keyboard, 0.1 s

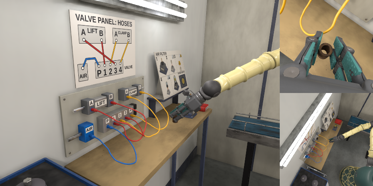R 186 372 983, -73 66 15, 20 0 98, 28. Camera 485, 0 24 97, 100 0 0

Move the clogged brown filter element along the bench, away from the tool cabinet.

> f10 w22 x6
